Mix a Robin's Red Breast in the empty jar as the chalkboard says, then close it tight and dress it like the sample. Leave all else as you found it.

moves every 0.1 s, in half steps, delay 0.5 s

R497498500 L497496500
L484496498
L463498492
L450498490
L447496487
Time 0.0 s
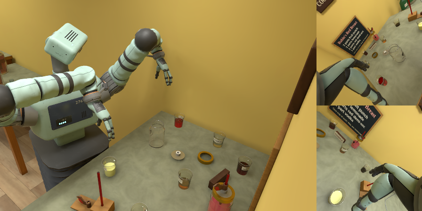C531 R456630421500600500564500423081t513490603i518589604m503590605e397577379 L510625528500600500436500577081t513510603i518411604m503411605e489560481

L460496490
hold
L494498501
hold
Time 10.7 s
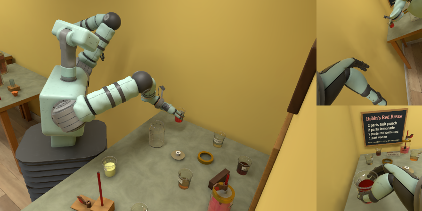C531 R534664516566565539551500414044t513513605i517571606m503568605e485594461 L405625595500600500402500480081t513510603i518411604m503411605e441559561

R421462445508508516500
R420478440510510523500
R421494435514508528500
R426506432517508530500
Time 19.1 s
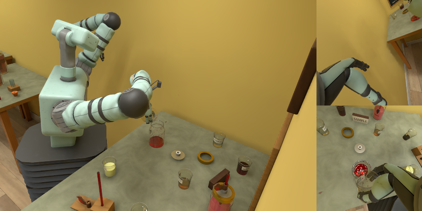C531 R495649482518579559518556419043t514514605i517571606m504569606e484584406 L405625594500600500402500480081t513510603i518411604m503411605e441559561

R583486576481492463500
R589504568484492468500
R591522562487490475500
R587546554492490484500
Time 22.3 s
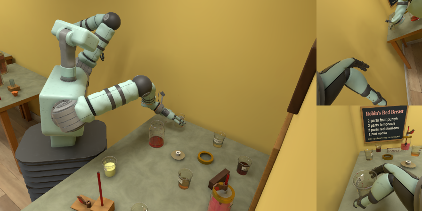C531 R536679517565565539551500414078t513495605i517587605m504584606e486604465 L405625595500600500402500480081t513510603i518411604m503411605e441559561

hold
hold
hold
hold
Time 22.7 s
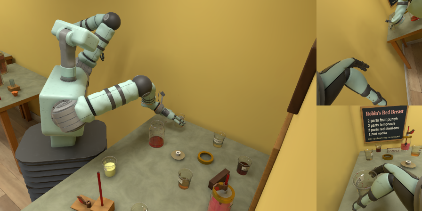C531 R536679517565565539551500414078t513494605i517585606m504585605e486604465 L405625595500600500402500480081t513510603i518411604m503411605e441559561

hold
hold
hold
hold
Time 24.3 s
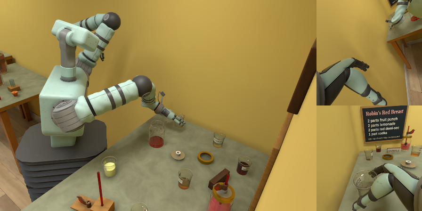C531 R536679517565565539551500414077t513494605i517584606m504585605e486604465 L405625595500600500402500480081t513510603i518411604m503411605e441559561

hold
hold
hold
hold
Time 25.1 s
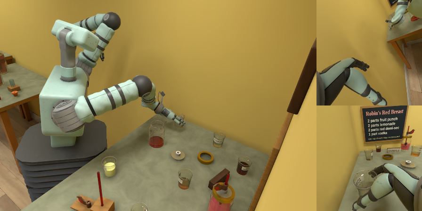C531 R536679517565565539551500414077t513494605i517584606m504585605e486604465 L405625595500600500402500480081t513510603i518411604m503411605e441559561

hold
hold
hold
hold
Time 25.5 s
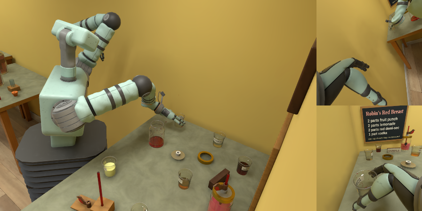C531 R536679517565565539551500414077t513494605i517584606m504585605e486604465 L405625595500600500402500480081t513510603i518411604m503411605e441559561

hold
hold
hold
hold
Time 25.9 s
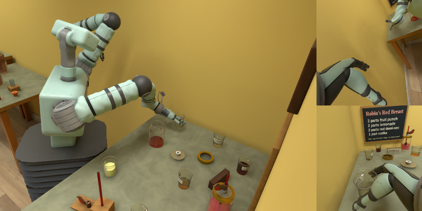C531 R536679517565565539551500414077t513494605i517584606m504585605e486604465 L405625595500600500402500480081t513510603i518411604m503411605e441559561

hold
hold
hold
hold
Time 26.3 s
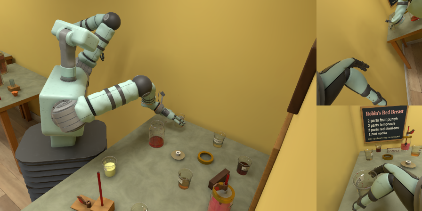C531 R536679517565565539551500414077t513494605i517584606m504585605e486604465 L405625595500600500402500480081t513510603i518411604m503411605e441559561

hold
hold
hold
hold
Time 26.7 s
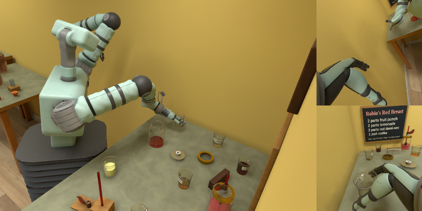C531 R536679517565565539551500414077t513494605i517584606m504585605e486604465 L405625595500600500402500480081t513510603i518411604m503411605e441559561

hold
hold
hold
hold
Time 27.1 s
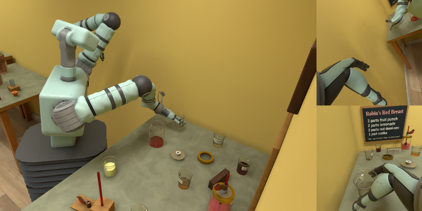C531 R536679517565565539551500414077t513494605i517584606m504585605e486604465 L405625595500600500402500480081t513510603i518411604m503411605e441559561

hold
hold
hold
hold
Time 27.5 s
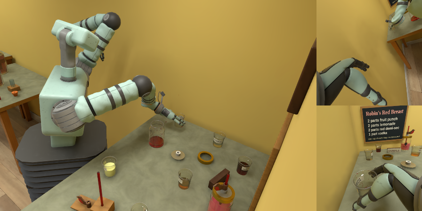C531 R536679517565565539551500414077t513494605i517584606m504585605e486604465 L405625595500600500402500480081t513510603i518411604m503411605e441559561

hold
hold
hold
hold
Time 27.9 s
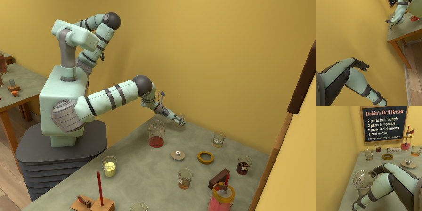C531 R536679517565565539551500414077t513494605i517584606m504585605e486604465 L405625595500600500402500480081t513510603i518411604m503411605e441559561

hold
hold
hold
hold
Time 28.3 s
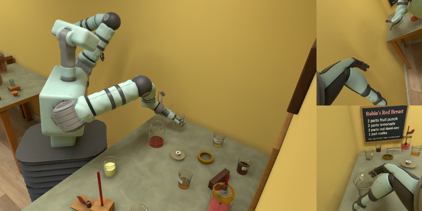C531 R536679517565565539551500414077t513494605i517584606m504585605e486604465 L405625595500600500402500480081t513510603i518411604m503411605e441559561

hold
hold
hold
hold
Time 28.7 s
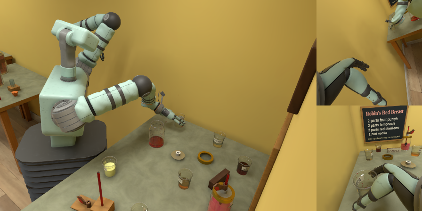C531 R536679517565565539551500414077t513494605i517584606m504585605e486604465 L405625595500600500402500480081t513510603i518411604m503411605e441559561

hold
hold
hold
hold
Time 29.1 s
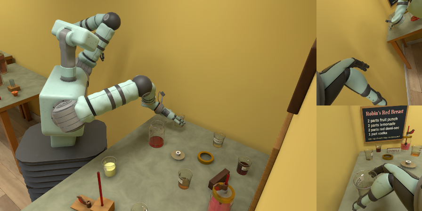C531 R536679517565565539551500414077t513494605i517584606m504585605e486604465 L405625595500600500402500480081t513510603i518411604m503411605e441559561

hold
hold
hold
hold
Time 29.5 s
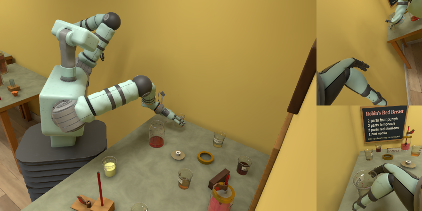C531 R536679517565565539551500414077t513494605i517584606m504585605e486604465 L405625595500600500402500480081t513510603i518411604m503411605e441559561

hold
hold
hold
hold
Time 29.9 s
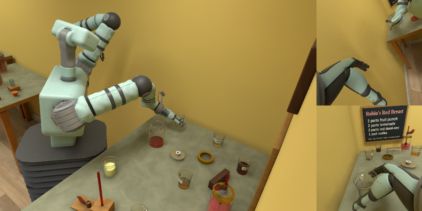C531 R536679517565565539551500414077t513494605i517584606m504585605e486604465 L405625595500600500402500480081t513510603i518411604m503411605e441559561

hold
hold
hold
R482470487
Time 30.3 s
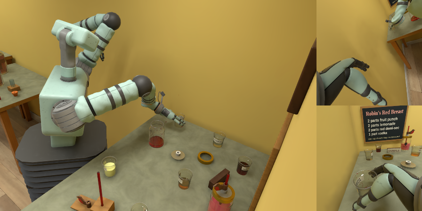C531 R536679517565565539551500414077t513494605i517584606m504585605e486604465 L405625595500600500402500480081t513510603i518411604m503411605e441559561

R464442475500502500500
R447422467503510500500
R437410460506520499500
R432408451509528502500
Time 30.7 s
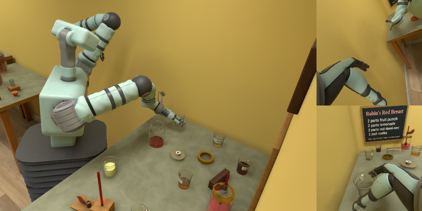C531 R536679517565565539551500414077t513494605i517584606m504585605e486604465 L405625595500600500402500480081t513510603i518411604m503411605e441559561

R428416446512534501500e477436470
R424428438513540500500
R419440431511542498500
R412454428510546497500
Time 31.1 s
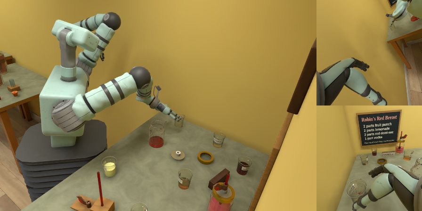C531 R526663510568564535545502411077t513494605i517584606m504585605e483589461 L405625595500600500402500480081t513510603i518411604m503411605e441559561

R408468426508552493500
R407482424503554492500
R407496424502554491500
R408508423497556490500
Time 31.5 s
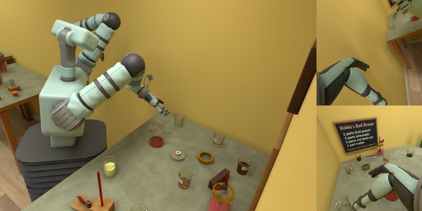C531 R510648497576561522520510403078t513494605i517584606m504585605e477576454 L405625595500600500402500480081t513510603i518411604m503411605e441559561

R410518424493558490500e529542512
R411526425489558492500e539558512
R414534425488558493500e542568507
R417540424485556494500e548582499
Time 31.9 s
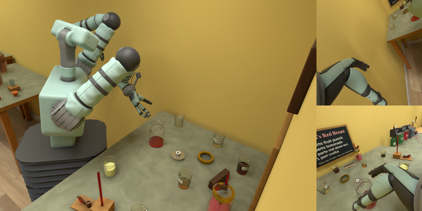C531 R490643480583556494483515403078t513494605i517584606m504585605e475572454 L404625595500600500402500480081t513510603i518411604m503411605e441559561

R421546425482556497500e558600483
R427552424483556500500e561624463
R432558424483554500500
R448560426484542501500
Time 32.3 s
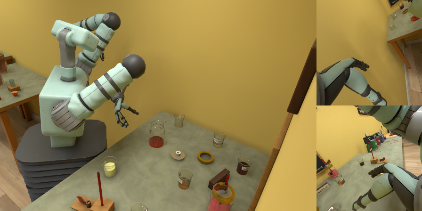C531 R471649463576549457446512417078t513494605i517584606m504585605e482583456 L405625595500600500402500480081t513510603i518411604m503411605e441559561

R468554433489528504500
R483534457495516504500
R492512484
hold
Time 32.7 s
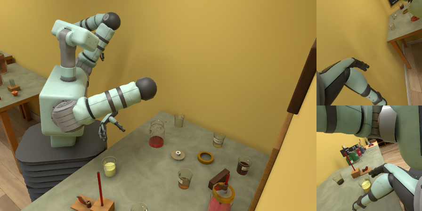C531 R455660446553539425418504443078t513494605i517584606m504585605e494608449 L405625595500600500402500480081t513510603i518411604m503411605e441559561

R497498500
hold
hold
hold
